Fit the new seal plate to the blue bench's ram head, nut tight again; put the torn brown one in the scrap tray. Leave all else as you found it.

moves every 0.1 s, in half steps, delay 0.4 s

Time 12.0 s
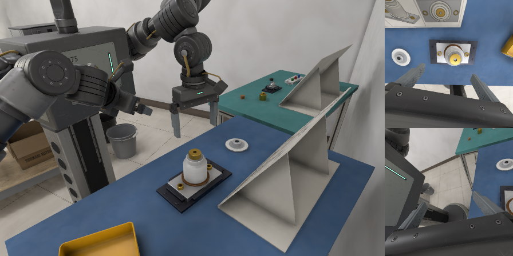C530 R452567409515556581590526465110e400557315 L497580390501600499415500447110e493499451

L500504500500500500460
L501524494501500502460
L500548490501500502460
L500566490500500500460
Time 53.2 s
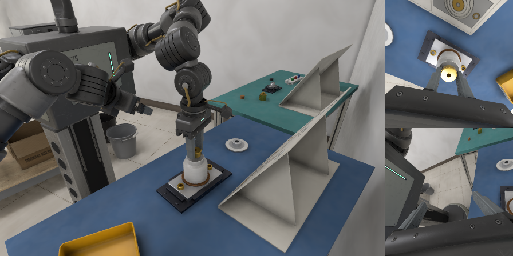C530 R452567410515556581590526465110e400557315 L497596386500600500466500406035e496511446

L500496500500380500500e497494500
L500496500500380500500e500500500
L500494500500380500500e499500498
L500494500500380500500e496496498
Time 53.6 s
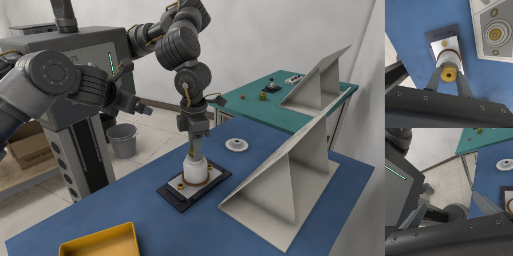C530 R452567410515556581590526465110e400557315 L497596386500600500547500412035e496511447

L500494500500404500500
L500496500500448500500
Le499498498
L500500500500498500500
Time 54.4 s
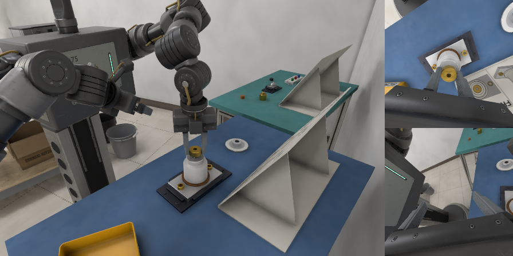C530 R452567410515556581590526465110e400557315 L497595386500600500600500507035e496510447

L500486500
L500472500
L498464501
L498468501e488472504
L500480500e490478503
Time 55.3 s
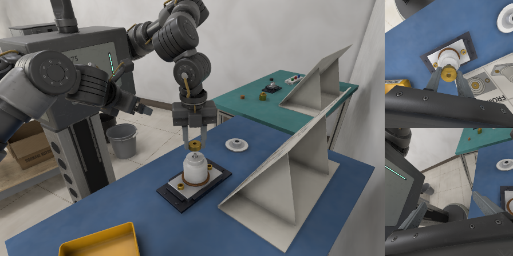C530 R452567410515556581590526465110e400557315 L497589386500600500600500507035e494505447

R504502499498504501500 L502488506
R514508495496512501500 L505468514499498498500
R525514490493520501500 L520462535495492494500
R535520486491528502500 L539474566491482489500
R543524484491534502500 L554490590489476486500
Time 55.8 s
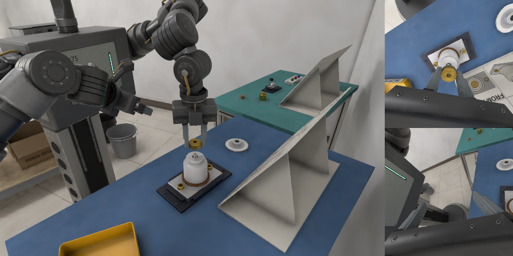C530 R452567410516556581590526465110e400557315 L497589386500600500600500507035e494505448

R549526482488538501500 L563498601489476486500e566484611
R548526480488538501500 L561500602489476486500e556486611
R546526477488538501500 L560502603488474484500e547490610
R543526477488538501500 L558502601488474484500
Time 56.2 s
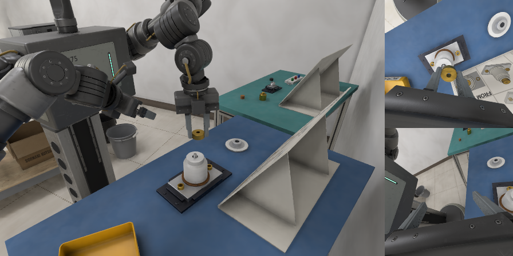C530 R457570407527560575583525451110e400557315 L502583395506600496599495515035e503500461

R544526476487538503500e519470505 L560502603488474484500
R546524477487538503500e522456506 L561502602488474484500
R546524477488540501500e523448507 L561502605488474484500
R544526478488538501500e531452514 L560502603489476483500
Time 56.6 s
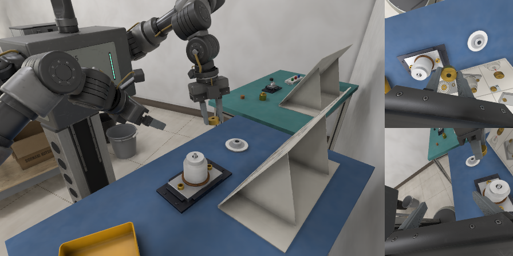C530 R466576403543566562567522429110e403555317 L515584415517598489594487533035e513499483

R543526477490538503500e538450516 L560500603489474483500
R542526475488538504500e542448525 L560502603488474484500
R542526475487538503500e547444532 L560500603488474484500
R542524475487538503500e548442536 L560500603488474484500
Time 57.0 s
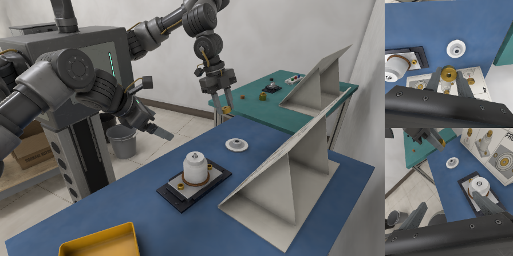C530 R475581398556571543546517413110e408546318 L527584435530594485584481550035e519500504

R542524475488538501500e552442544 L561498605488474481500
R537524476488538501500e554444550 L558502601489476483500
R536520477488534501500e552444554 L556500595489478483500
R530518480491528502500e542448551 L547502580490480487500
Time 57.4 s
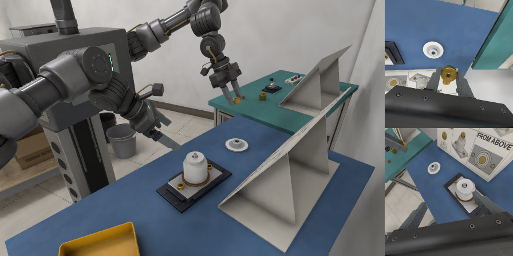C530 R484586393563575521521510403110e417536324 L540584455543589483572478566035e520504525

R522514486493522501500e532462541 L532502561493484491500
R513508490496514501500e521478527 L520498535495490494500
L508496514
hold
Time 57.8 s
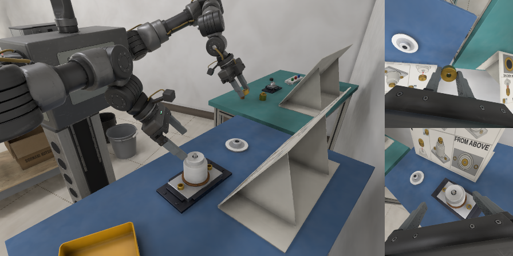C530 R492591388564577500497503400110e427526333 L552585475555582484557476578035e517511544

hold
hold
R507524499500500500482e505508504
R514550499e510528503
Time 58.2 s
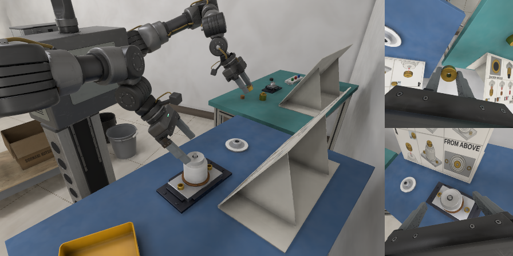C530 R494592387563577493488500401110e430523337 L556585481559579485552477582035e516513549

R522572496
R525578496
R522568496
R516548498
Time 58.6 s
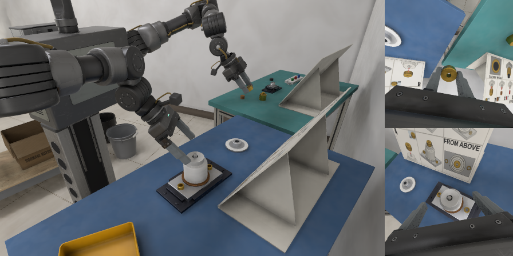C530 R495595386563577493488500401109e431525337 L555585481559579485552477582035e516513549

R507524499
hold
hold
hold
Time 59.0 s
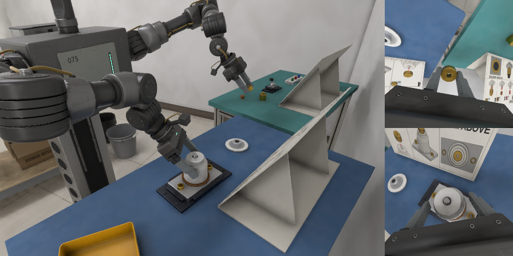C530 R499609386563577493488500401092e432537337 L556585481559579485552477582035e516513549

R500498500500500500460
R500498500500500500460
R500500500500500500460
R499500498500500500460
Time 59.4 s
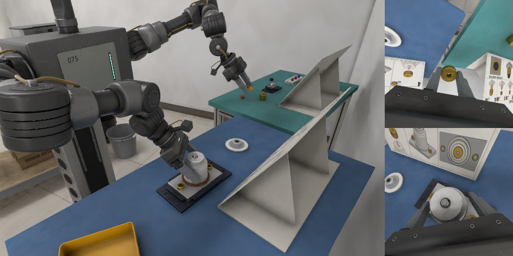C530 R500611386563577493488500401092e432538337 L556585481559579485552477582035e516513549

R499500498500500500490
R499500498500500500490
R500488500500500500490
R500468500
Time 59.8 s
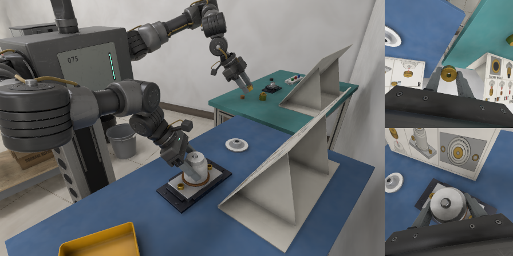C530 R500611386563577493488500401071e432538337 L556585481559579485552477582035e516513549

R500444500
R498428501
R500424500
R500420500
R499430498e489442506
R498444501e492454506
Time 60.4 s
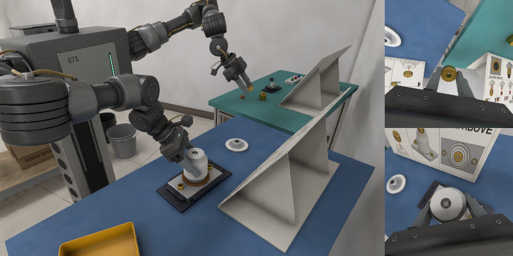C530 R500604386563577493489500401071e432531337 L556585481559579485552477582035e516513549

R498464501e495468506
R498480501e497484502
hold
hold
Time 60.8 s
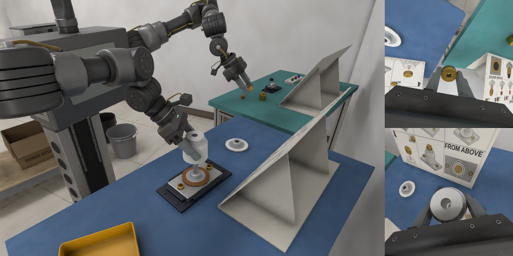C530 R500590386563577493488500401071e430520338 L556585481559579485552477582035e516513549

hold
R502498476500504500500
R502498448500510500500
R505498415500516500500
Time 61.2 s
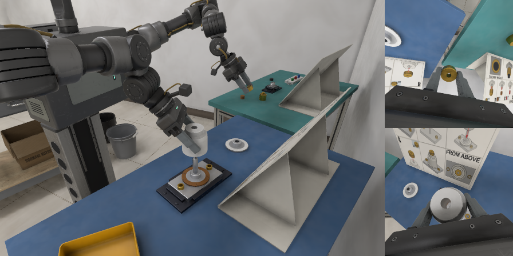C530 R500587386563577493488500401071e430518338 L556585481559579485552477582035e516513549

R505498395500520500500
R505498382500522500500
R505500379499524498500
R505506379499524498500
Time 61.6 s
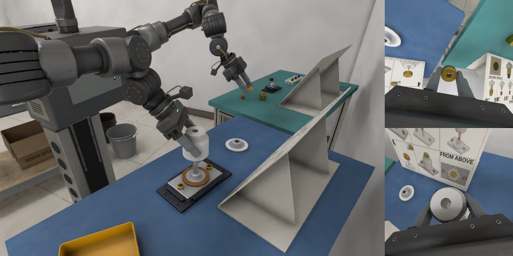C530 R501587377562577489483500402071e426520334 L556585481559579485552477582035e516513549

R506518387499522498500e463518468
R505548405500518500500
R503578432500514500500
R501602462
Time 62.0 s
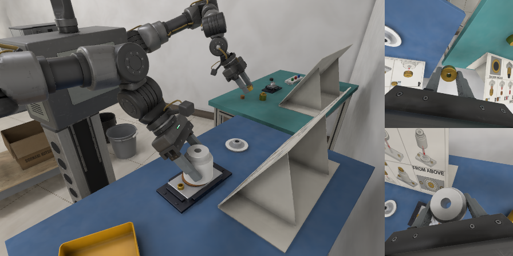C530 R502587353560577479467500406071e417523326 L556585481559579485552477582035e516513549

R500608487
R498594501
R498574504
R498546504
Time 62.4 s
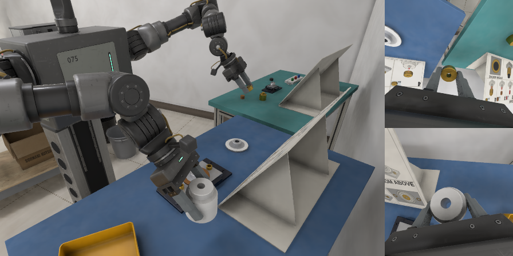C530 R502601338557577473458500409071e414533322 L556585481559579485552477582035e516513549

R498528504e501516502
R500512503e501506502
R500504503e501500502
Re500500500
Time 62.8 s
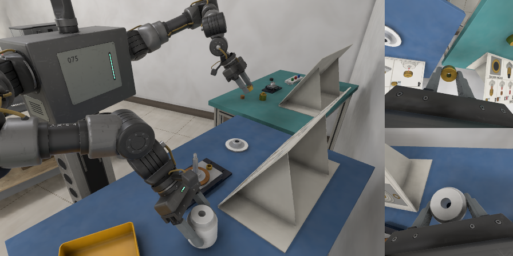C530 R502617337557577473458500409071e414543321 L556585481559579485552477582035e516513549

hold
hold
R498502501500500500523
hold
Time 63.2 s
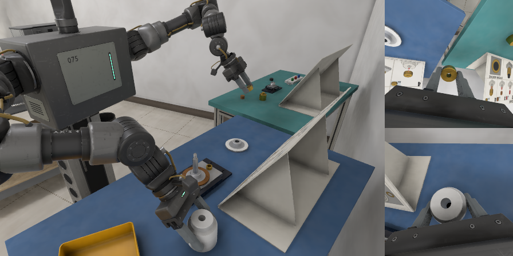C530 R502619338558577473458500409071e414544322 L556585481559579485552477582035e516513549

hold
hold
hold
hold
hold
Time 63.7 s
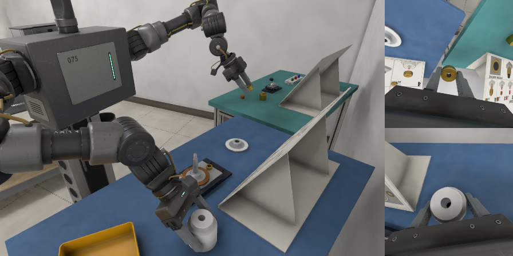C530 R502619338558577473458500409091e414544322 L556585481559579485552477582035e516513549

hold
R496478501
R488452504
R483422511
R476406518500498500500e492430499
R474402535500496500500
